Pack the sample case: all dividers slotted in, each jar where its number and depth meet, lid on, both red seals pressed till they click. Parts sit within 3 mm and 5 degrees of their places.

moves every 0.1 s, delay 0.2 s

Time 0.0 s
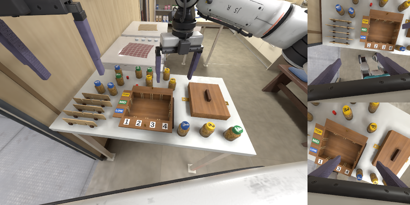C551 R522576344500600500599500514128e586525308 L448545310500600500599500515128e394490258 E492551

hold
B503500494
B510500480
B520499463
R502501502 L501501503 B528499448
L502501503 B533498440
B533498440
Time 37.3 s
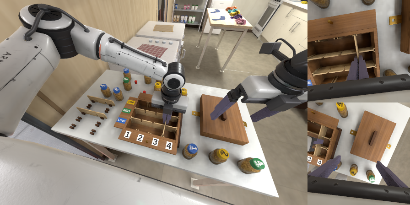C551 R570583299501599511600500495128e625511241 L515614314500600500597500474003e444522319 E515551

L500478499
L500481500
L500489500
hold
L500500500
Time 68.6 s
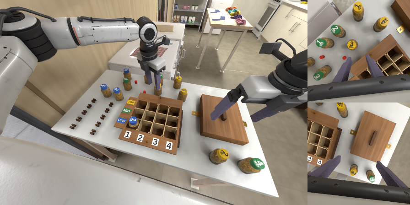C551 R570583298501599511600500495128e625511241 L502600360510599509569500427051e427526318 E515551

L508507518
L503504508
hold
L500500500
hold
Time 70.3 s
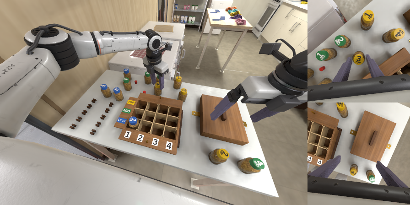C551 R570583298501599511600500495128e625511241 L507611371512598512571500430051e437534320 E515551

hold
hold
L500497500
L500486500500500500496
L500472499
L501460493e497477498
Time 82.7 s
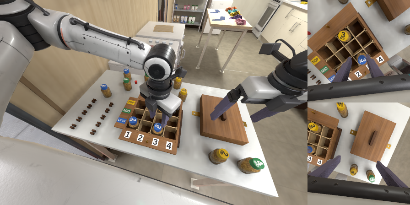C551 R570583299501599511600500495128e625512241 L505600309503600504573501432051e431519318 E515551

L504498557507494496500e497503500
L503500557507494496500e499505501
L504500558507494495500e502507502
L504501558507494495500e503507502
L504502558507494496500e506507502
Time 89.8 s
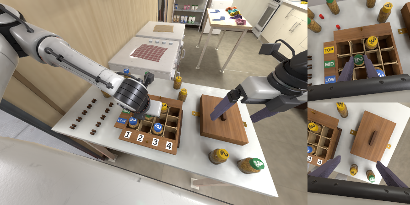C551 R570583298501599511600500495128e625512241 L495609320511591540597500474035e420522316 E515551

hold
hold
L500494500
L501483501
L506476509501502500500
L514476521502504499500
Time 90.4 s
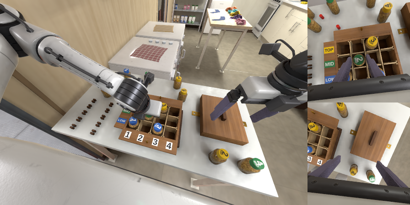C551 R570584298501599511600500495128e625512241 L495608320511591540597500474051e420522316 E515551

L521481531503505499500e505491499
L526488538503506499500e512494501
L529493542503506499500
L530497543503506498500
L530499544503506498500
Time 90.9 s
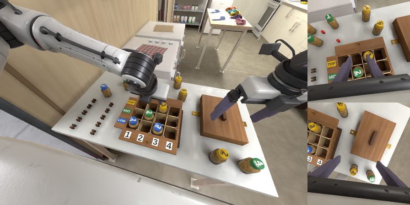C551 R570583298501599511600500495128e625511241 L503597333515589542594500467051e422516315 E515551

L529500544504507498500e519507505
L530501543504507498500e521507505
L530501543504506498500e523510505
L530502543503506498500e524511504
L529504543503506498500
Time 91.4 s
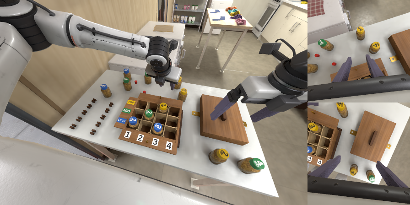C551 R570583298501599511600500495128e625511241 L521596358523586545589499455051e434521318 E515551

L529505542504506498500
L529507542504506498500
L525509536503506498500
L518512525503504499500
L510511514502502499500
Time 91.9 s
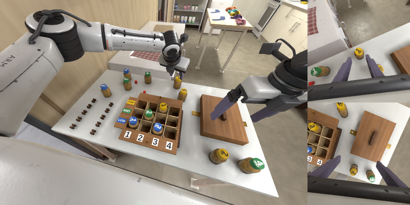C551 R570583298501599511600500495128e625511241 L535598379530584546584499446051e447528320 E515551

hold
hold
L500500500501500500500
hold
hold
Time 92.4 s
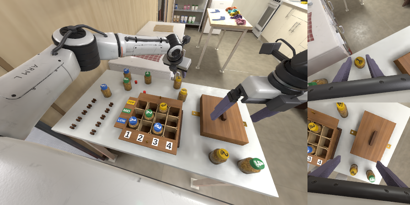C551 R570583298501599511600500495128e625511241 L540602386533582547582500443051e453533319 E515551

L501510500e504502500
L501519501
L501520500
L500515500
L499509500
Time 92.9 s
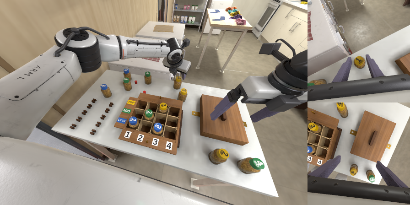C551 R570583298501599511600500495128e625511241 L540607387533582547582500443051e454536319 E515551

hold
L500500500
hold
L500499500500500500480
hold
L500500500
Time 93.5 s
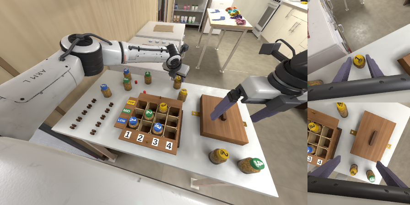C551 R570583298501599511600500495128e625511241 L540610387533582547582500443051e454537319 E515551

hold
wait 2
L499499500500500500496
L497489497500501500500
L492477493
L481471483500502500500e469475502
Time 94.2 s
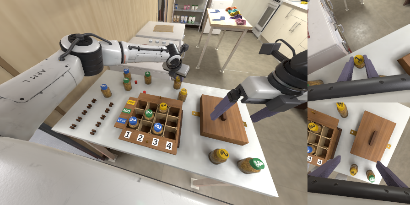C551 R570583298501599511600500495128e625511241 L540610386533582547582500443034e454537319 E515551

L470471474500503500500
L464474468500504500500
L462477466499504500500
L461480465499504500500
L460482465499503501500e451484486
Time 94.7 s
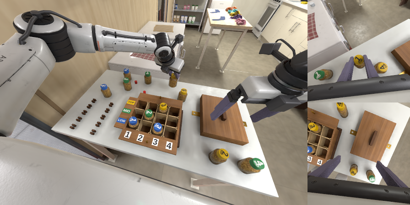C551 R570583298501599511600500495128e625512241 L527595374536581546579500439034e430524319 E515551

L460484464499503501500
L459486463499504501500
L459489463500504500500
L459492464500503500500
L459498464499503500500e455504470
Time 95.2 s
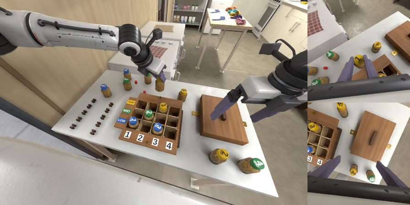C551 R570583298501599511600500495128e625512241 L505586355538582543575500434034e404520309 E515551

L462505466499504501500e458507469
L472514475
L484518486500502501500
L494513494
L498504498
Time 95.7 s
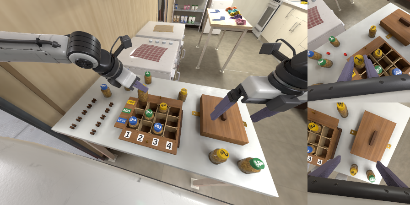C551 R570583299501599511600500495128e625511241 L487588339540582541571500430034e386525296 E515551

hold
L500500500
hold
L500505500499500499500
L499510500
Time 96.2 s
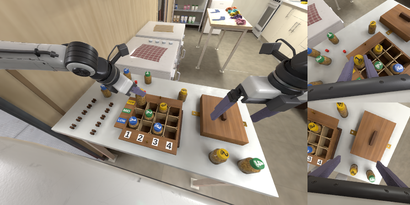C551 R570583298501599511600500495128e625511241 L485591338540582541571501429034e385525296 E515551

L498514500
L499515500
L500518500
L500520500
L500521500
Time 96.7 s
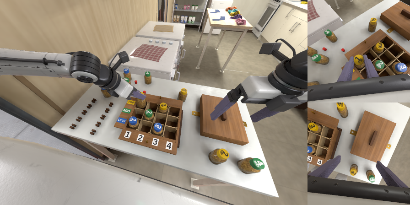C551 R570583298501599511600500495128e625511241 L485598338541582540571499429034e385529296 E515551

L500520500e504504504
L500516500
L500509500
L500505499
hold
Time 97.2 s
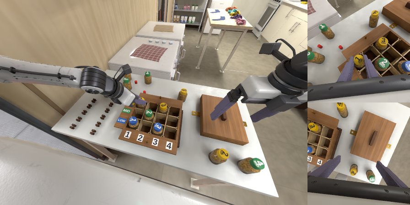C551 R570583298501599511600500495128e625511241 L485607338541582540571499429034e386531298 E515551

hold
L500501500499500500517
hold
hold
hold
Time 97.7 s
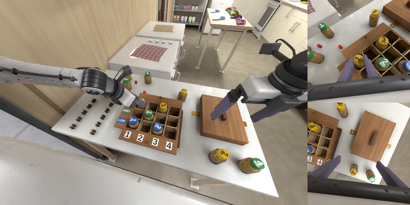C551 R570583298501599511600500495128e625511241 L485608338541582540571499429034e387531298 E515551

hold
hold
L500498500
L499488501500500501500
L498478503499500502500
L493474511496500504500
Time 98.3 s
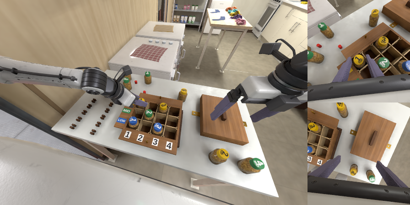C551 R570583298501599511600500495128e625511241 L485607338541582540571499429051e387531298 E515551

L486476521494500506500
L481484532493500506500
L477493539493500507500
L475498542493500507500
L474501542493500508500
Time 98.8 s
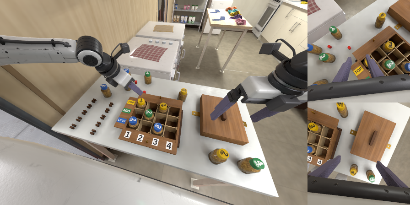C551 R570583298501599511600500495128e625511241 L478596349533589532571499429051e387525298 E515551

L474504541493500508500e519496515
L475505542493500508500e524495517
L475507542494499507500
L476509539494499507500
L481512529495500506500
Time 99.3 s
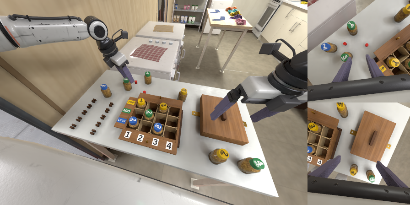C551 R570583298501599511600500495128e625511241 L463598374519597517571499429051e400523307 E515551

L488514519497500505500
L493509509
L497503503
hold
hold
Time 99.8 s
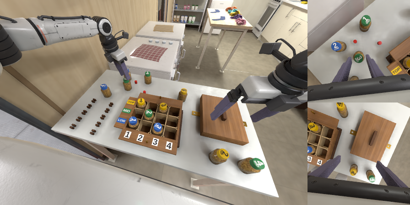C551 R570583298501599511600500495128e625511241 L457603382513599511571499429051e408526312 E515551

L500509500
L500518500
L499520499
L500514500
L500507500
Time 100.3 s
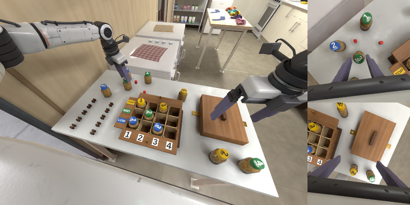C551 R570583298501599511600500495128e625511241 L457609382513598512571500429051e408529312 E515551

hold
L500500500
hold
L500500500501500501480
hold
L500500500500500500500
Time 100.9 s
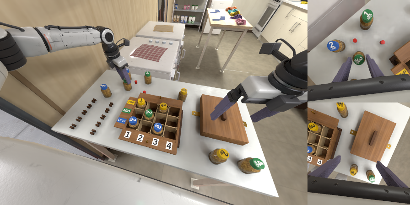C551 R570583298501599511600500495128e625511241 L457611382512598513571500429051e408530313 E515551

hold
hold
hold
L500498499
L501489498500500500496
L504477496e499486498
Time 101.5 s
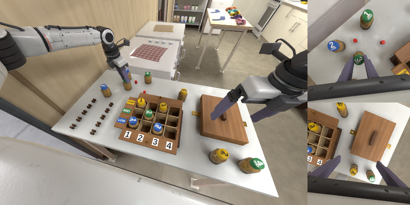C551 R570583298501599511600500495128e625511241 L457610382512598513571501429034e408529312 E515551

L512468486
L519466475
L524469468
L526473465
L528477463e500484496
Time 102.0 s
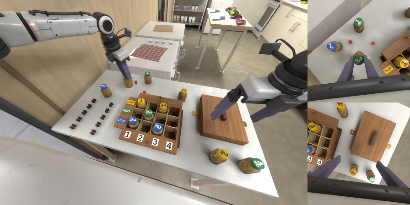C551 R570583298501599511600500495128e625511241 L463597375512598513571501430034e406523310 E515551

L529480462e503484497
L530483461e505486498
L530485461e508487500
L530486461e510487501
L531488460e513486501
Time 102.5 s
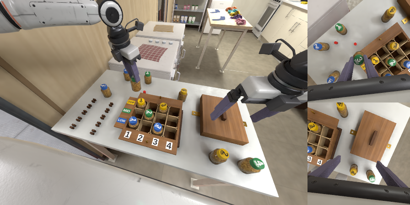C551 R570583298501599511600500495128e625511241 L480585352512598513571501430034e406513308 E515551

L531492460
L531494460
L531497460
L531502460
L529511462e527492505
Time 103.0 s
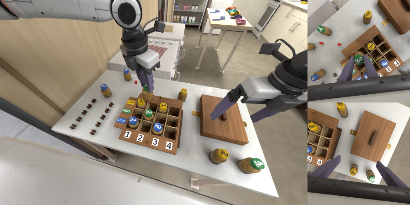C551 R570583298501599511600500495128e625511241 L496581333512598513571501430034e413507309 E515551

L525519467499500500500e527496506
L517522479e520502506
L509521490
L502513496
hold
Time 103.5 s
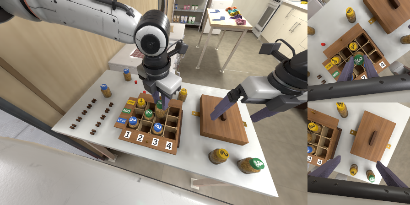C551 R569583298501599511600500495128e624511241 L508589316511599513571501430034e427505312 E515551

hold
hold
L501505501
L501511502500500499500
L501514501
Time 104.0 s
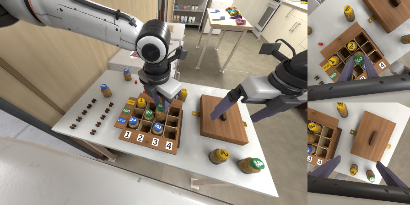C551 R570583298501599511600500495128e625511241 L509591316512598513571500430034e428506313 E515551

L500515500
L500518500
L500520500
L500521500
L500520500e505507503
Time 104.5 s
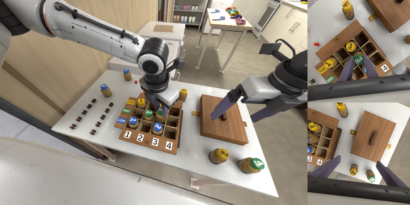C551 R570583298501599511600500495128e625511241 L509600316513598512571500430034e429510315 E515551

L500516500e504504502
L500510500
L500505500
hold
hold
